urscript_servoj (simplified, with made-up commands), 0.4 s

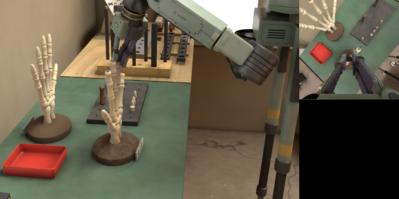R joints -91 106 58 92 62 99 36, 638 261 1087, 32 -21 -92, -75 -65 -11, 14. Torso joints 589. Base. Camera 386 1456 1491, 12 -91 -40, -99 -14 1
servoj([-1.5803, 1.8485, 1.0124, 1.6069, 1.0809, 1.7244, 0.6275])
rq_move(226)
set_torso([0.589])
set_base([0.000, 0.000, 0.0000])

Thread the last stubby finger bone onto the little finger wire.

servoj([-1.5799, 1.8508, 1.0104, 1.6053, 1.0791, 1.7263, 0.6267])
rq_move(194)
set_base([0.000, 0.000, -0.0001])
